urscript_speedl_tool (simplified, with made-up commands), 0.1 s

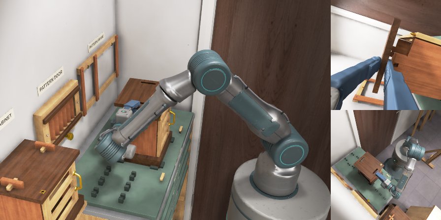R -75 699 1152, 24 0 97, 0 100 0, 13. Base. Camera 967, 2 52 85, 100 -5 0

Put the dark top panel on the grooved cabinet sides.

speedl(in_tool([0.005, 0.013, -0.004, 0.06, 0.09, -0.01]), a=5)
rq_move(255)
set_base([0.000, 0.000, 0.00])
